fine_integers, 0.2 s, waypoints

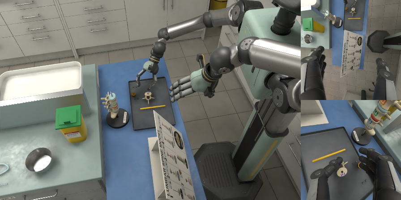R 559 -272 139, 46 56 -69, 88 -36 30, 41, tips 0 -30 145, 23 29 147, 0 28 146, -23 29 147. L 393 145 541, 25 -26 -93, -97 -4 -25, 126, tips 0 76 145, 23 -74 147, 0 -74 147, -23 -74 147. Base. Camera 572 718 1274, -3 -61 -79, -99 10 -4
55896,-27203,13903,-21696,-16678,-11418,4077,0,-3020,14517,2303,2880,14660,0,2828,14632,-2303,2876,14668,39339,14535,54135,21885,-21755,5739,12610,0,7575,14485,2303,-7410,14652,0,-7410,14652,-2303,-7410,14652,0,0,0

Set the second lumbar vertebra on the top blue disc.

54706,-28513,11071,-20640,-17832,-10740,4030,0,-2989,14512,2303,2862,14661,0,2811,14634,-2303,2857,14668,39354,14533,54127,21883,-21754,5732,12610,0,7575,14485,2303,-7410,14652,0,-7410,14652,-2303,-7410,14652,12,12,2
